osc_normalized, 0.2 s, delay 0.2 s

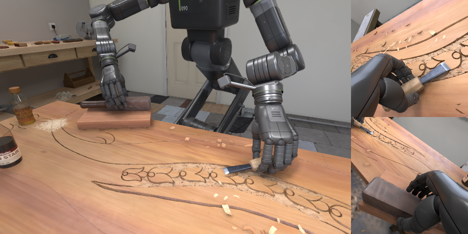R 484 -3 88, -14 31 -94, 69 71 13, 56, tips 15 11 124, 21 82 125, 4 83 126, -12 83 122, -27 85 110. L 450 483 48, 2 -1 -100, -73 -68 0, 25, tips 15 -27 124, 21 -66 125, 4 -66 125, -12 -64 121, -28 -63 109. Camera 846 568 339, -67 -60 -44, -66 75 0

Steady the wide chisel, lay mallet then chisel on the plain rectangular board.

[-0.005, -0.159, 0.180, -0.047, -0.016, -0.052, -0.17, 0.000, 0.000, 0.000, 0.000, 0.000, 0.000, 0.000, 0.000, 0.000, 0.000, 0.000, 0.000, 0.000, 0.000, 0.000, 0.000, 0.000, 0.000, 0.000, 0.000, 0.000, 0.80, 0.000, 0.000, 0.000, 0.000, 0.000, 0.000, 0.000, 0.000, 0.000, 0.000, 0.000, 0.000, 0.000, 0.000, 0.000]
